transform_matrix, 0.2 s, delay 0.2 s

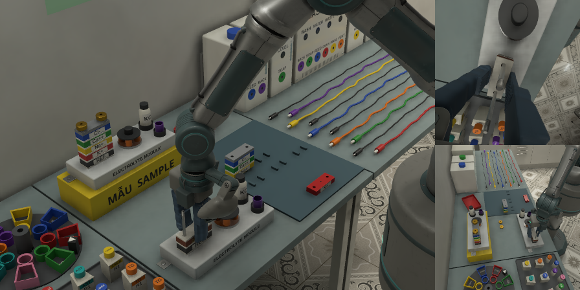R 516 241 70, 1 0 -100, -95 30 -1, 32. Base. Camera 47 1115 943, 36 -75 -55, -91 -42 -2
matrix: -0.299 -0.954 0.007 0.516 -0.954 0.299 -0.001 0.241 -0.001 -0.007 -1.000 0.070; gripper: 0.032
base: 0.000 0.000 0.000

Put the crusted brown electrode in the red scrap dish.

matrix: -0.299 -0.954 0.007 0.517 -0.954 0.299 -0.001 0.241 -0.001 -0.007 -1.000 0.079; gripper: 0.025
